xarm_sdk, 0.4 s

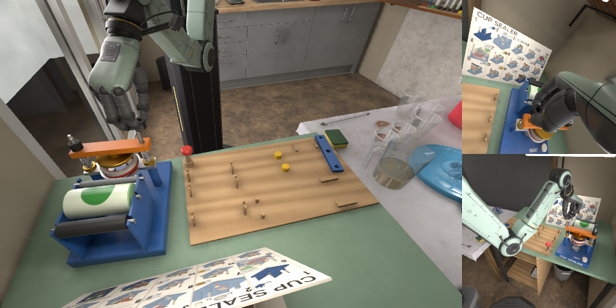R 399 -438 1050, 0 0 -100, 59 -81 0, 15, tips 19 38 148, 31 73 150, 8 71 149, -14 52 68. Camera 851 -519 1328, -57 44 -69, 62 79 -1
arm.set_servo_cartesian([399.5, -437.7, 1049.6, -180.0, -0.3, 36.1])
arm.set_gripper_position(113)
arm.move_thumb(19.1, 37.6, 148.4)
arm.move_index(30.8, 73.0, 150.3)
arm.move_middle(7.7, 71.0, 149.3)
arm.move_ring(-13.6, 52.1, 67.6)

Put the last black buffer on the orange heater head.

arm.set_servo_cartesian([386.0, -447.9, 1047.9, -180.1, 0.1, 31.0])
arm.set_gripper_position(2)
arm.move_thumb(21.1, 51.3, 144.4)
arm.move_index(29.5, 65.1, 148.1)
arm.move_middle(7.4, 65.4, 146.8)
arm.move_ring(-13.6, 52.2, 67.6)
